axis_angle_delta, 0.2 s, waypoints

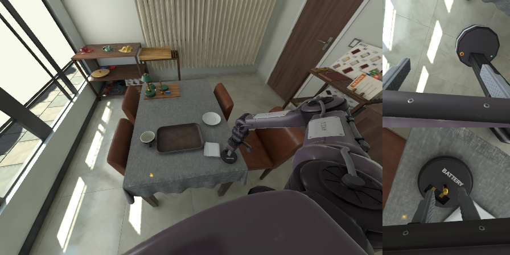R 399 -461 70, 0 0 -100, -28 96 0, 36. L 291 413 579, 0 0 -100, 0 -100 0, 110. Base. Head -26 49. Camera 124 -35 807, 59 -29 -75, -43 -90 0

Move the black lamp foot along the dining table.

right position: 0.0 -0.4 -0.4; rotation: -0.04 0.04 -1.00 1.5
left position: 0.0 0.0 0.0
base: 0.0 0.0 0.0
head: 0.8 -0.2
